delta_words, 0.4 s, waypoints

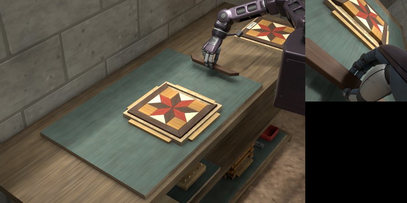R 244 1035 1662, -1 100 0, -65 -1 -76, 23, tips 13 21 104, 20 56 105, 5 57 105, -8 34 51, -17 33 46. Base. Camera 1924, -1 60 80, 100 1 0

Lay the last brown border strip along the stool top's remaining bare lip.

R left 41 up 17 near 71 ccw 1 close 15t501513497i499493498m500495498r500500498l500500498
